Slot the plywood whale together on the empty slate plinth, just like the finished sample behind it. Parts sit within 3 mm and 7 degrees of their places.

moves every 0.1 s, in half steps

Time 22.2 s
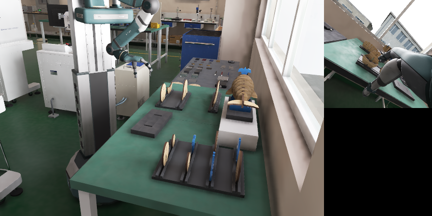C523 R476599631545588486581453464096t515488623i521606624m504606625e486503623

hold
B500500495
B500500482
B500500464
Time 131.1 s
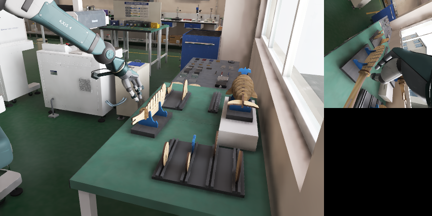C523 R480586491538592487538497593007t515531624i516562625m506544574e394493420

R502500496 B500500442
R502500496 B500500433
B500500430
B500500432
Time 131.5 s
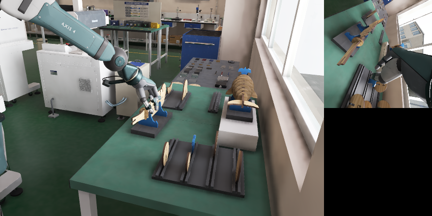C523 R497586462535592480554497584007t515531624i516562625m506544574e399493410

B500500439
B500500451
B500500467
R498498502 B501500486
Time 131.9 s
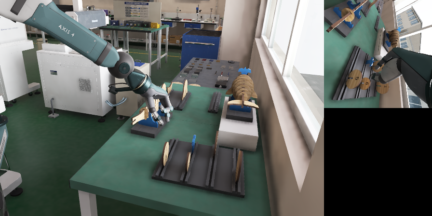C523 R504586443532592476564497577007t515531624i516562625m506544574e400493401

R498498504 B508500498
B522500502
B538500500
B551500499
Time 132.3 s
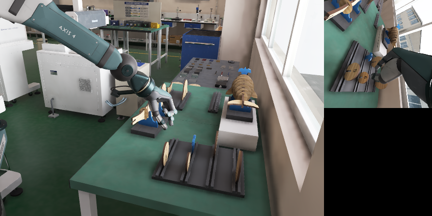C523 R508586433532592476564497576007t515531624i516562625m506544574e403493394

B558500499
B559500500
B555500500
B546500500
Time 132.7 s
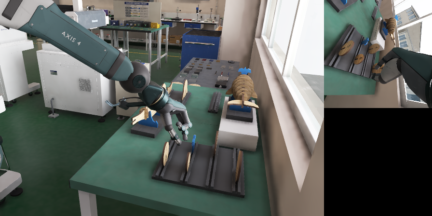C523 R517586411532592476564497576007t515531624i516562625m506544574e412493372

B533500500
B518500500
hold
hold
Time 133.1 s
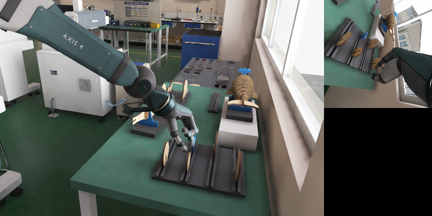C523 R519586405532592476564497576007t515531624i516562625m506544574e416493363

hold
hold
R502500502506506501500
R501498506512512503500
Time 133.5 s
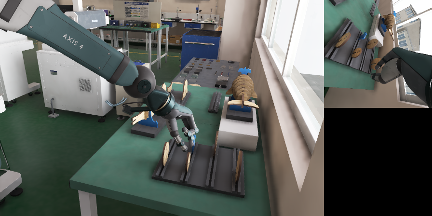C523 R519586405532592477566496575007t515531624i516562625m506544574e416493363

R503498510517518506500
R505498511521522506500
R507500513525526507500
R505500513525526507500
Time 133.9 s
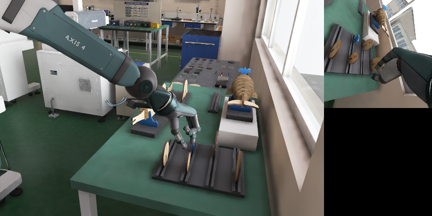C523 R520586408524596488578488561007t515531624i516562625m506544574e417494364

R505500513527526507500
R505498513527526507500
R505498513527526507500
R505500513527526509500
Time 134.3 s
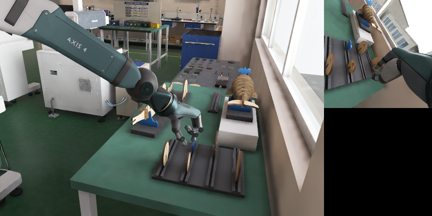C523 R521586411518598503589482543007t515531624i516562625m506544574e417495364

R505500515527526509500
R505500515527524507500
R505500513527524507500
R503502512527524507500
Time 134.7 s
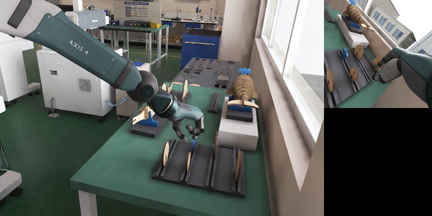C523 R522586415514597518595481525007t515531624i516562625m506544574e418496365

R503502512527524509500
R503502512529524509500
R503500512529524509500
R503500512529524507500
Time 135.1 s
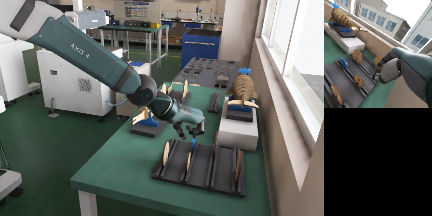C523 R522586418513592537599485502007t515531624i516562625m506544574e419496365

R503500512529524507500
R503502514529524509500
R503504514529522509500
R503512514527522509500
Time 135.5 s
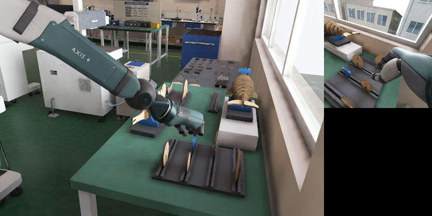C523 R523586422515584553598493483007t515531624i516562625m506544574e419497366

R501540512525520509500
R501566510521516506500
R501570506514510503500
R500556502
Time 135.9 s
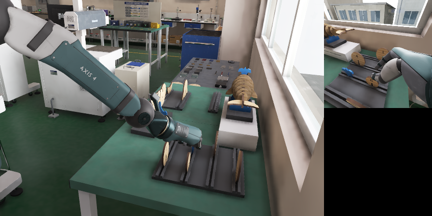C523 R524598424517577562596500473007t515531624i516562625m506544574e423503369

R498532500502502500500
R498514498
hold
hold
hold
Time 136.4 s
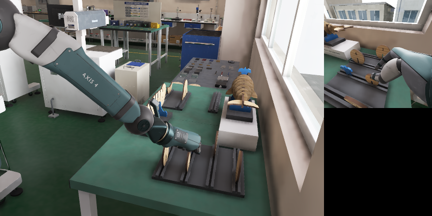C523 R523601424518577562596500472007t515531624i516562625m506544574e425505369

R500510500
R500522500500500498500
R500532500
R500536500
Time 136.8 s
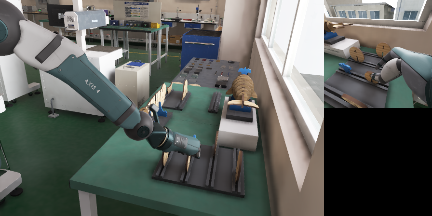C523 R524606424518576562596500472007t515531624i516562625m506544574e426507370

R498534500
R498528500
R500516500
R500508500
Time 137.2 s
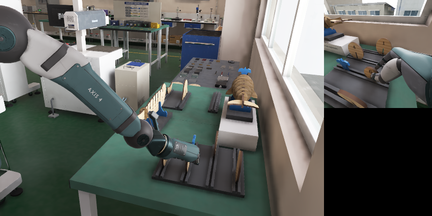C523 R523611424518576562596500472007t515531624i516562625m506544574e428511371

hold
hold
Rt500503500i500496500
hold
Ri500495500
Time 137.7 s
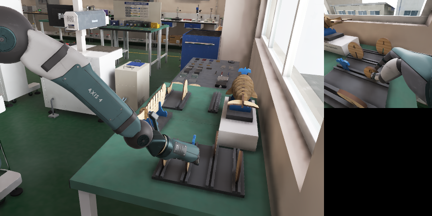C523 R523611424518576562596500472004t515533624i516560625m506544574e429511371

Rt500503500i501495500
Ri501495500
Rt500503501i501495500
Rt500503501i500495500
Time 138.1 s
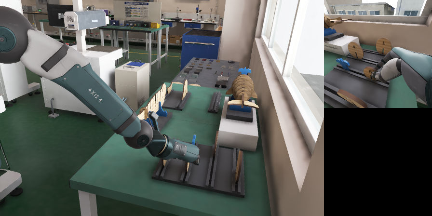C523 R523611424518576562596500472000t515535624i516555626m506544574e429511371

Rt500499500i500498499
Rt501504498i501495498m500500499
Rt500506497i501493497m500500497
Rt501510497i501496498
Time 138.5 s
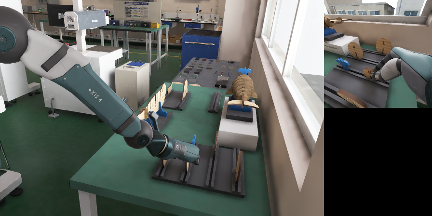C523 R523611424518576562596500472000t515534625i517551625m506544573e429511371

R500500500t501511497i501495498m500500497
R500498500t501511498m500500497
R500486500m500500497
R500470500
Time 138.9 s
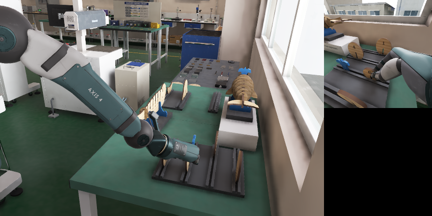C523 R524610424518576562596500472000t515534625i517550625m507544569e428511371

R498444500t501511497m500500497
R498420500
R500400500
R502394496m500500498
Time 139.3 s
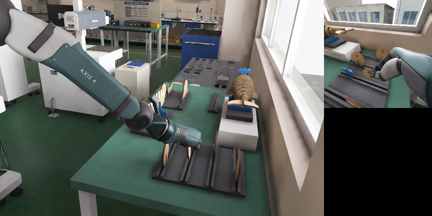C523 R524595424518576562596499472000t515534625i517550625m507544566e423502368

R512396481500504500500
R526408462500508500500
R540436440500512500500
R552464421500514500500
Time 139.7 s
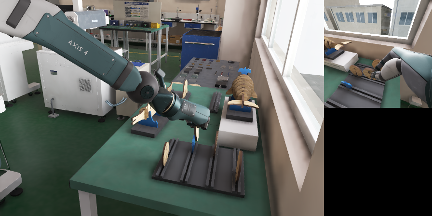C523 R528577417521576561595499468000t515535625i517550625m507544565e418495363

R556486409500516500500
R554496409500516500500
R542500424500514500500
R528500443500510500500
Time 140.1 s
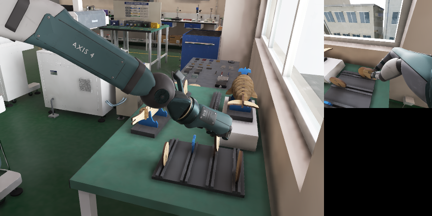C523 R538575401527576559591500459000t515535625i517550625m507544564e422497358

R516498465
R506500484500502500500
hold
hold
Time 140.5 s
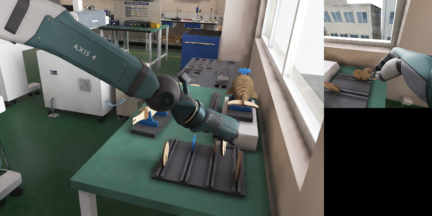C523 R541575396529576558590500455000t515535625i517550625m507544564e423497356

hold
hold
hold
R500498498
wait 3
R498490500
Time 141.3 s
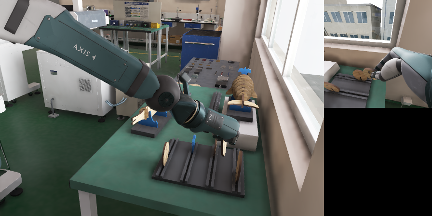C523 R541575395529576558589500455000t515535625i517550625m507544564e423497356

R498480500
R498482500
R500492500
hold
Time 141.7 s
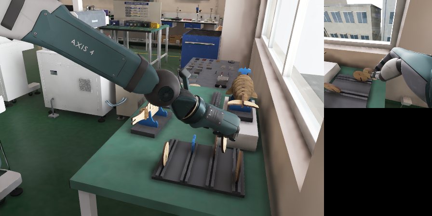C523 R541572395529576558589500455000t515535625i517550625m507544564e422496356

hold
B500500499
B500500489
B500500475
R500500496 B500500465
